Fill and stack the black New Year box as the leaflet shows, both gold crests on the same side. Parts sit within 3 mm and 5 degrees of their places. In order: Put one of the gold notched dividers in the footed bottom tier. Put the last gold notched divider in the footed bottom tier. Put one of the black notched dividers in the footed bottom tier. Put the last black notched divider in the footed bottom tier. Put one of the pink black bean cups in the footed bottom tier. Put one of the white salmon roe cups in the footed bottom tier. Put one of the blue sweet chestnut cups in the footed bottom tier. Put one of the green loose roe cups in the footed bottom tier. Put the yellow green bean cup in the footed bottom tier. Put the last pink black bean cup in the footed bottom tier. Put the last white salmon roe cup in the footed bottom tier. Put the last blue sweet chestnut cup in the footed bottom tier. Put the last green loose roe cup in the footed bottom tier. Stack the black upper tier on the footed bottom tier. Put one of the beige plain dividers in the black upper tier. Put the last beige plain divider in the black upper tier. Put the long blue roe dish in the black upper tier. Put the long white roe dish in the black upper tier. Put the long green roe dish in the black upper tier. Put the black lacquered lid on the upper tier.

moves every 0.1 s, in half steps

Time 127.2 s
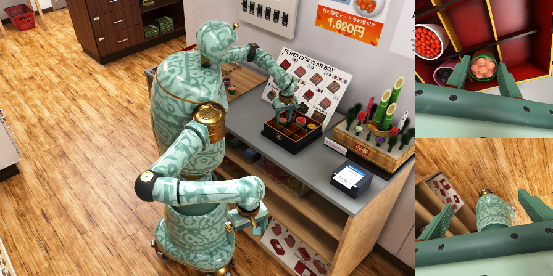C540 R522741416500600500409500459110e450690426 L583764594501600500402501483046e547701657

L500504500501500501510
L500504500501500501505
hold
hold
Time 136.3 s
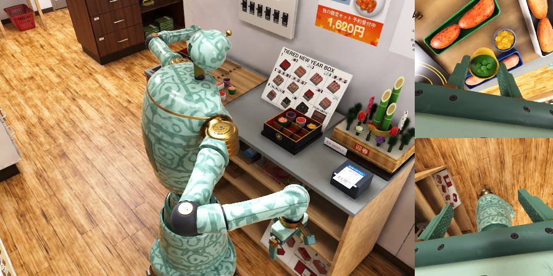C540 R551741406500600500423500436110e480690397 L475749707500600501498501400046e427683653

L573484423e501502501
L576494417
L577498416
L577500416497498500500
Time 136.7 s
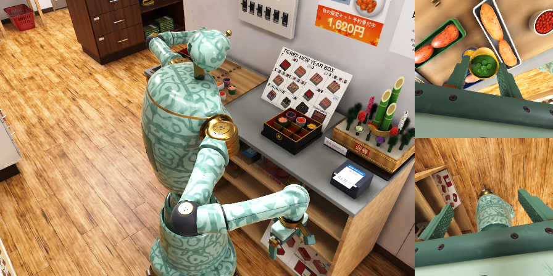C540 R551741406500600500423500436110e480690397 L491747691500600501498501400046e429683654

L580502416
L580500416
L576500417
L574500419
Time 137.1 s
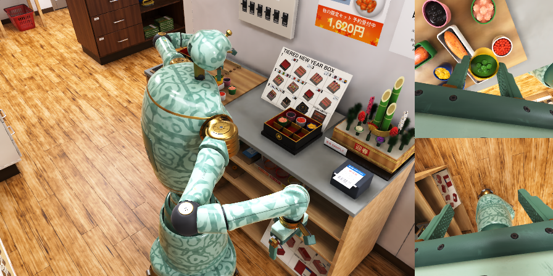C540 R552741406500600500423500436110e480690397 L508747673500600501499500400046e438684658

L574500419
L574500419
L577500419
L576500420500500500500
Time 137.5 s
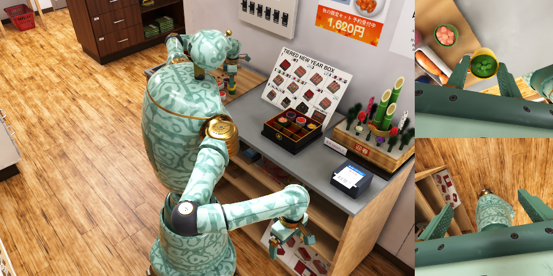C540 R552741406500600500423500436110e480690397 L525747655500600500499500400046e453687662

L576498420e590506507
L574498419
L576498420
L576500420
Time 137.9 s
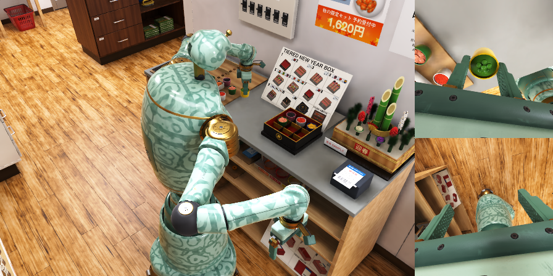C540 R551741406500600500423500436110e480690397 L542747637500600500499500400046e474689662

L574500422
L574500419
L574498419
L576498420499498499500
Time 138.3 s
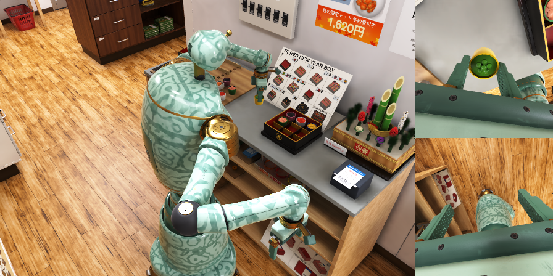C540 R552741406500600500423500436110e480690397 L558747620499600500499500400046e495690656

L576500420
L576500420
L577498419
L576498420
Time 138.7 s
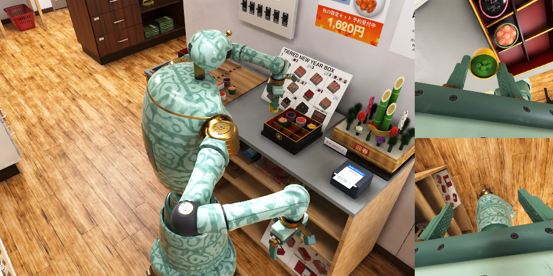C540 R552741406500600500423500436110e480690397 L575747602499600500500500400046e515690643

L576500420
L573500426
L561498437500500497500
L544498454
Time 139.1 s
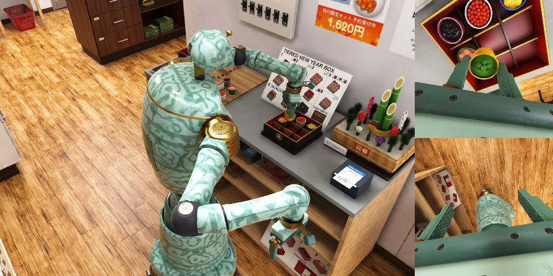C540 R552741406500600500423500436110e480690397 L590747586499600500500500400046e530690626

L524498476
hold
hold
hold
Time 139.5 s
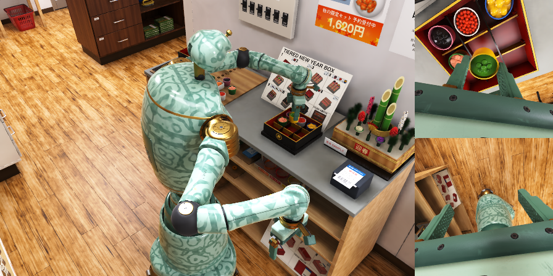C540 R552741406500600500423500436110e480690397 L593747583500600500500500400046e532690623

hold
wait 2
L500498503
hold
hold
